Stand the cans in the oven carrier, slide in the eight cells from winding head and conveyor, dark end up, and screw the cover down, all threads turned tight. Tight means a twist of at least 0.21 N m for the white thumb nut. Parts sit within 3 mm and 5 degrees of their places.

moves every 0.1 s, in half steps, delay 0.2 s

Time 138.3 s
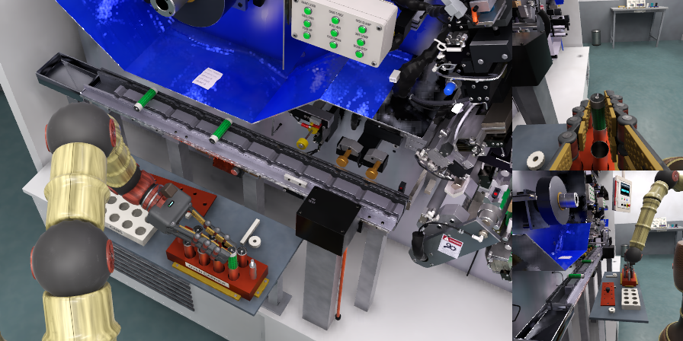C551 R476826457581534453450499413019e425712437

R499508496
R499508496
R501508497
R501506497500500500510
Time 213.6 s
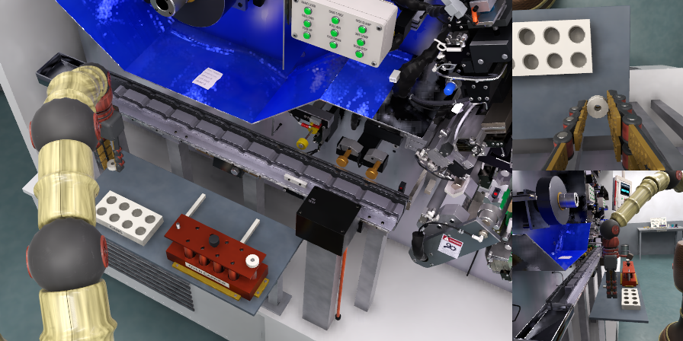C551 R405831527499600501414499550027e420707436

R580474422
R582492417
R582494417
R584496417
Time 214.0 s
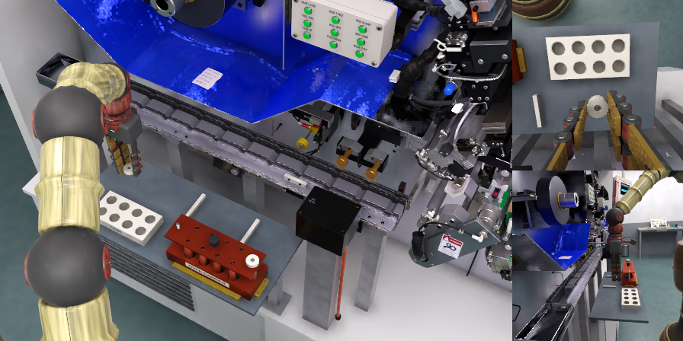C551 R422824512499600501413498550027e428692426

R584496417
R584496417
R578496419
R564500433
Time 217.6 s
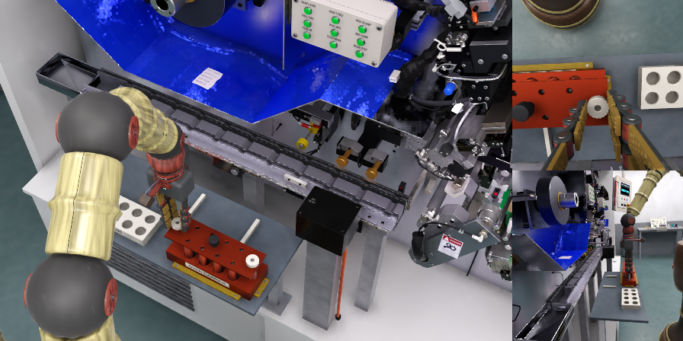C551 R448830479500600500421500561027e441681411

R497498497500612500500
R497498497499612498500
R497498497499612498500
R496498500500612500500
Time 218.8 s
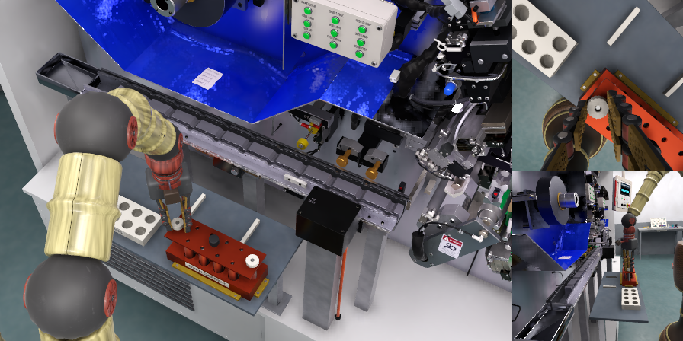C551 R448830479501600500599499513027e441681411

hold
hold
R500494496500492500500
R499494498500452500500
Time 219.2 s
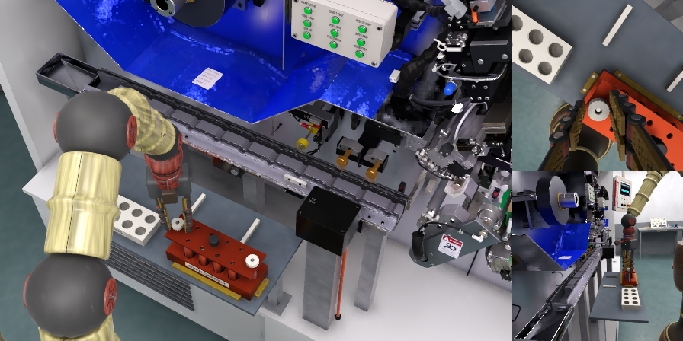C551 R448830479500600500599499512034e441681411

R499494498501406502500
R499496498501384502500
R501496497501382502500
R501496497500382500500
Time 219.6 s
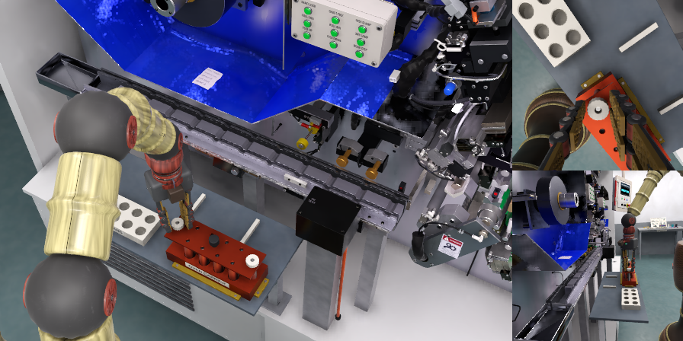C551 R448830479500600500576500565034e441681411

R501496497500382500500
R500496496501380502500
R501496497501380502500
R501496497501382502500
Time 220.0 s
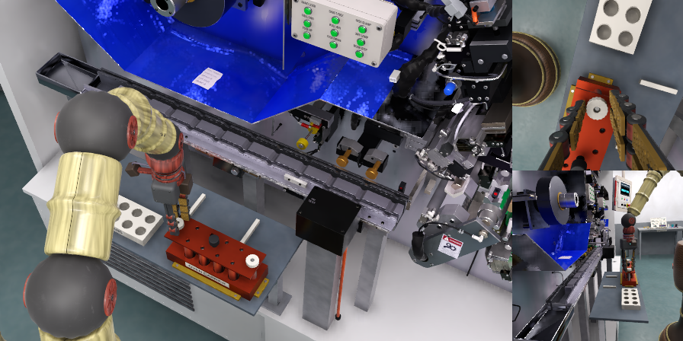C551 R448830479500600500497500600034e441681411

R501496497500382500500
R501496497500382500500
R499496498501382502500
R499498498501380502500
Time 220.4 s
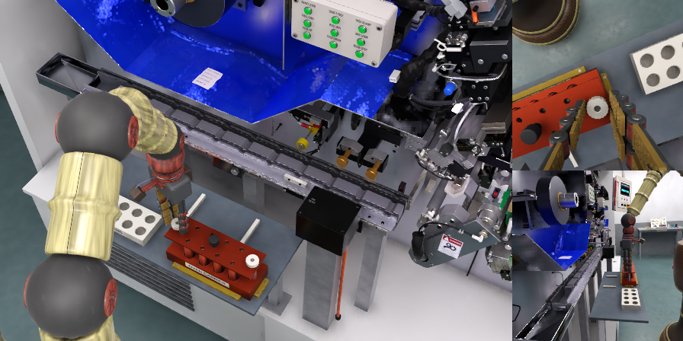C551 R448830479500600500420500560034e441681411

R499498498500380500500
R499496498500382500500
R500496500501382502500
R499496498501382502500
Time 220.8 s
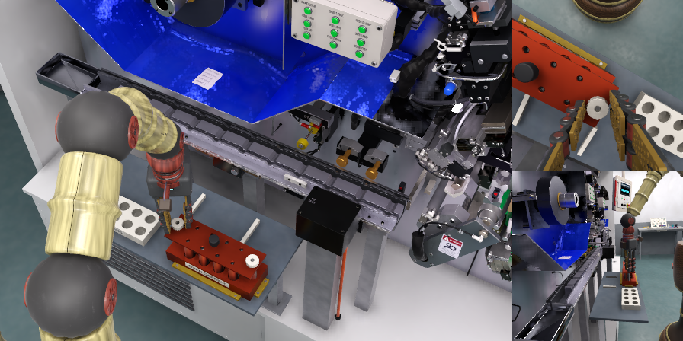C551 R448830479500600499403500475034e441681411

R501496497501382502500
R499496496503380501500
R499496496502380499500
R499496496500382500500
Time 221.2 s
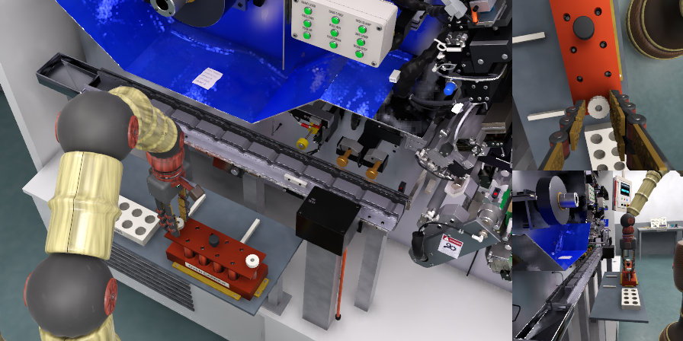C551 R448830480500600499459499409034e441681411

R499496498500382500500
R499498498501382502500
R499496496501382502500
R500496496501380502500
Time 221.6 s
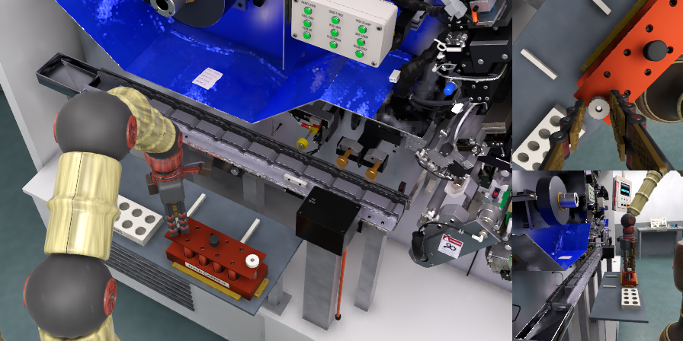C551 R448830480500600499546499411034e441681411

R501496497501388502466
R499496498500432500500
R499496498502476499500
hold
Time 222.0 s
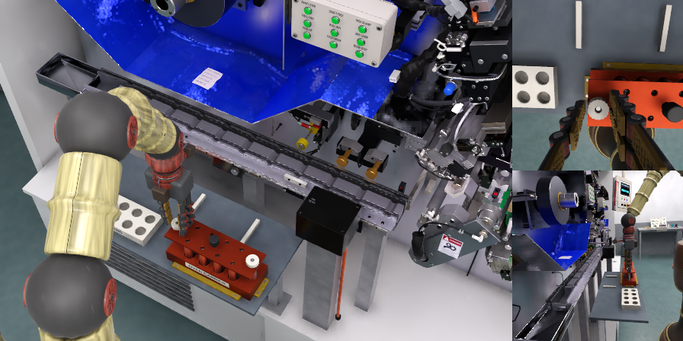C551 R448830480500600500594500465034e441681411

hold
hold
R499496496500510500500
R499496496500550500500
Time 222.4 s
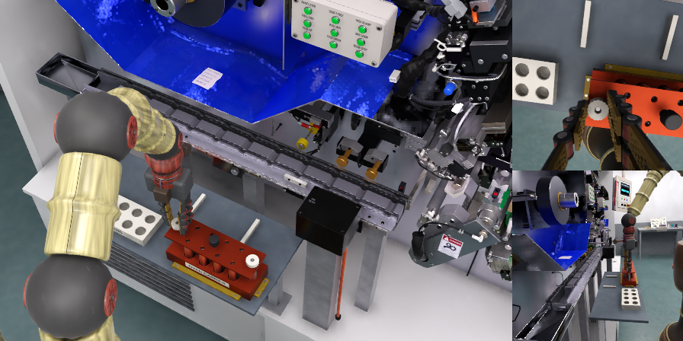C551 R448830480501600500594499467027e441681411

R499496496500594500500
R499496498500616500500
R497496499500620500500
R497496499500620500500
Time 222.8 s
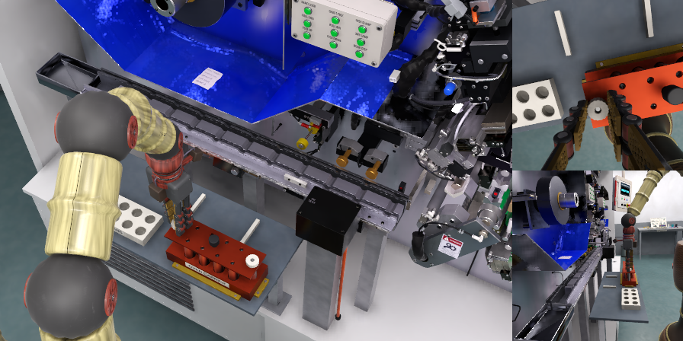C551 R448830479501600500561500421027e441681411

R497496499500622500500
R497496499500622500500
R497496499500620500500
R498496501500620500500
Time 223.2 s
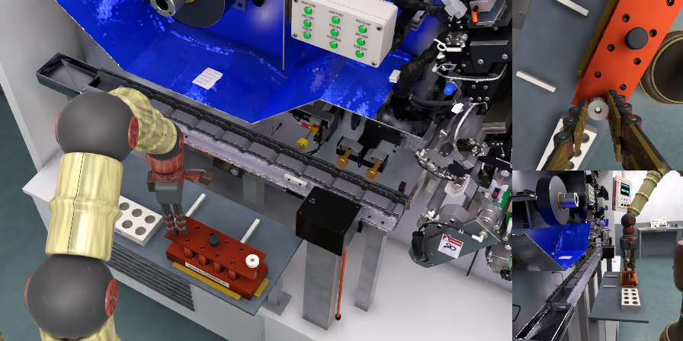C551 R448830479500600500476500403027e441681411

R498496501500622500500
R498496501500622500500
R498496501502620499500
R498496501502620499500
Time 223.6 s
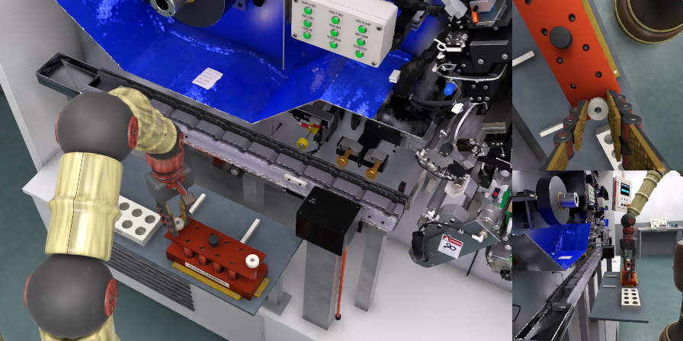C551 R448830479500600499409500459027e441681411

R498496501502620499500
R500496500502622499500
R500496500502622499500
R500496500501620497500
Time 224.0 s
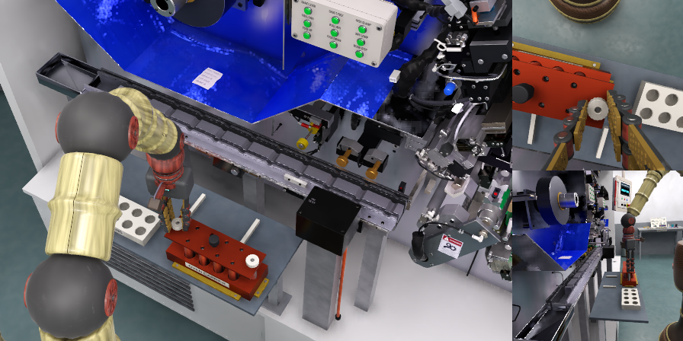C551 R448830479499600499411500545027e441681411

R500496500499620498500
R500496500499620498500
R500496500499622498500
R500496500501622497500
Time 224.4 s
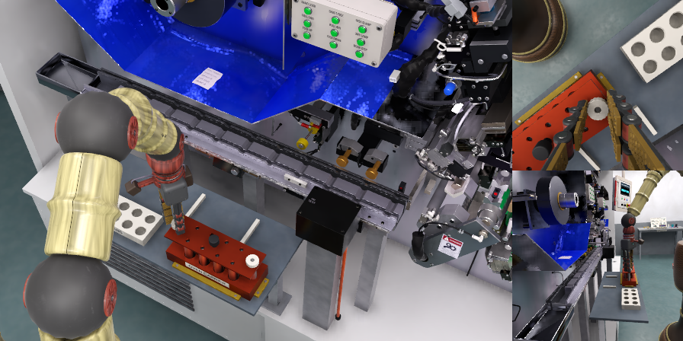C551 R448830479499600500479500598027e441681411

R502496499501620497500
R501496497500620500500
R501496497500620500500
R499496498499618498500
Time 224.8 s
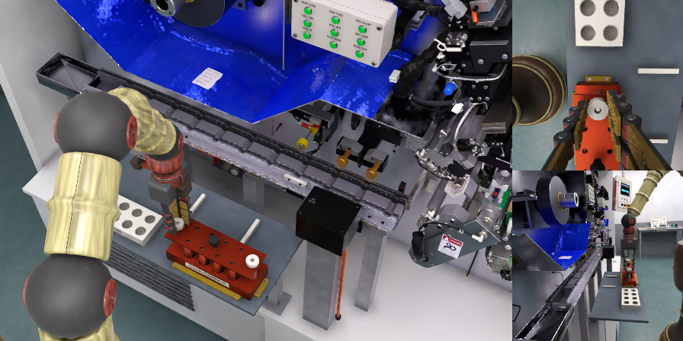C551 R448830479500600500564500577027e441681411

R499496498499610498500
R499496498499570498500
hold
hold
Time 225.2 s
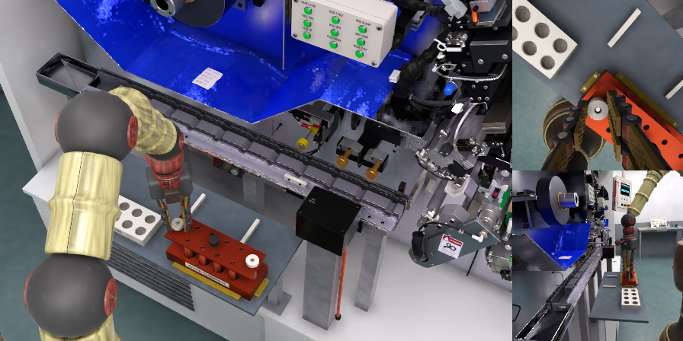C551 R448830479500600500599500513027e441681411

R499496496502500499500
hold
hold
R499496496500500500510
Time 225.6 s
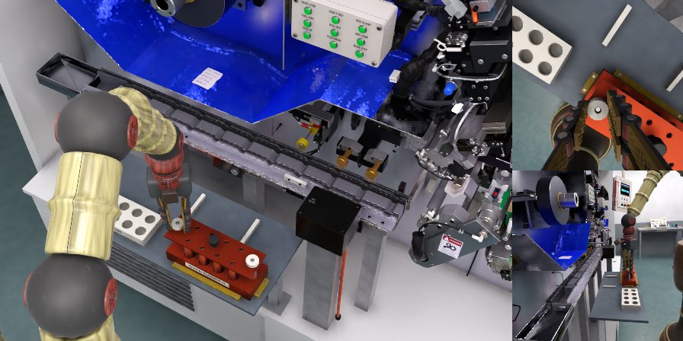C551 R448830479500600501599500511027e441681411

R500496496500500500507
hold
hold
R501496497
hold
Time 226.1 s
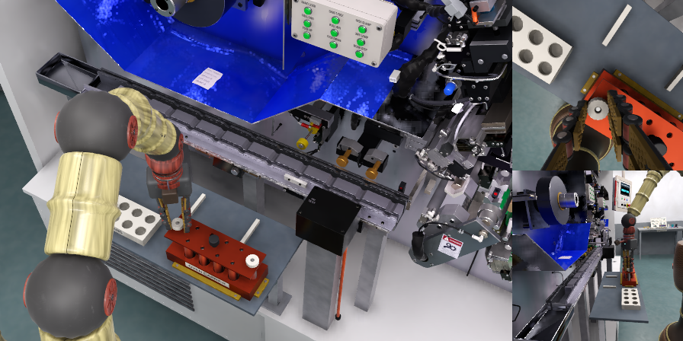C551 R448830479500600500599500511033e441681411

R499496498500492500500
R499496498500450500500
R499496498500406500500
R500498496500386500500
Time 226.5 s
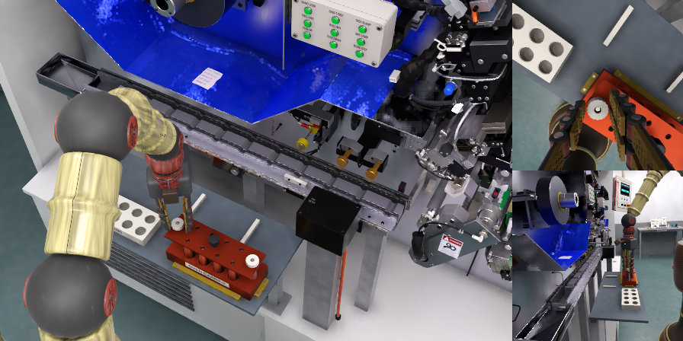C551 R448830479500600500596500527034e441681411

R500498496501382502500
R500496496501380502500
R501494497501380502500
R501496497500382500500
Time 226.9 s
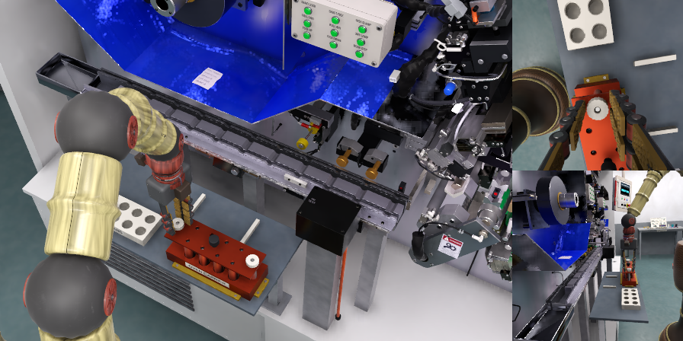C551 R448830479500600500541500591034e441681411

R501496497500382500500
R501498497501380502500
R501496497501380502500
R501496497500382500500
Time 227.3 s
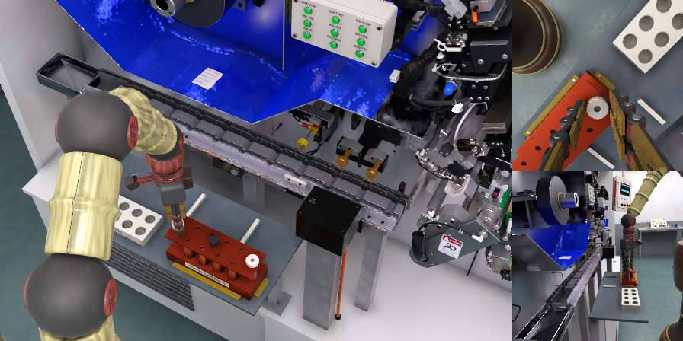C551 R448830479499600500454500589034e441681411

R499496498500382500500
R499498498501382502500
R500496500501382502500
R502496499500380500500
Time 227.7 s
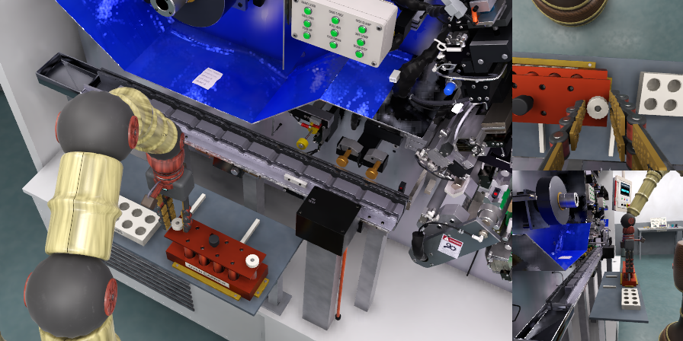C551 R448830479499600499402500520034e441681411

R499496498500380500500
R499498496501382502500
R499496498501382502500
R499496498501382502500
